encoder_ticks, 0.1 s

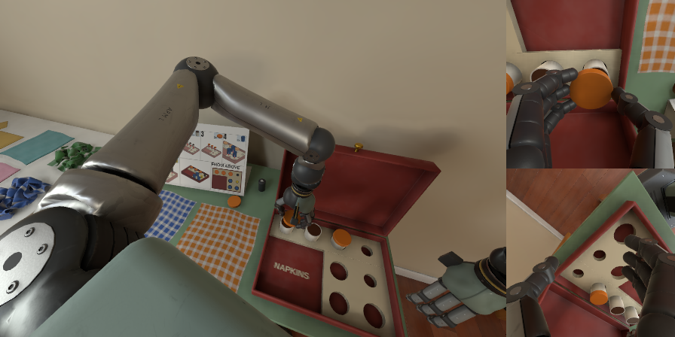R joints 122 55 -128 129 -70 6 7, 419 -277 169, 2 0 -100, -89 46 -1, 85, tips 0 -52 145, 23 50 147, 0 50 147, -23 50 147. L joints 103 24 -112 112 -71 5 94, 458 90 127, -1 1 -100, -14 99 1, 52, tips 0 36 145, 23 -25 147, 0 -34 147, -23 -25 147. Torso joints 774. Base. Head 32 46. Camera 124 41 682, 59 37 -72, 52 -85 0
3440,2672,591,3513,1251,2121,2126,85,0,-52,145,23,50,147,0,50,147,-23,50,147,3220,2317,774,3320,1243,2107,3123,52,0,36,145,23,-25,147,0,-34,147,-23,-25,147,774,0,0,2048,2407,2569

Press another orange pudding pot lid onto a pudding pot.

3440,2672,591,3513,1252,2121,2125,85,0,-52,145,23,51,147,0,51,147,-23,51,147,3207,2252,788,3259,1241,2119,3132,38,0,19,142,23,-15,144,0,-25,145,-23,-16,145,774,0,0,2048,2405,2568
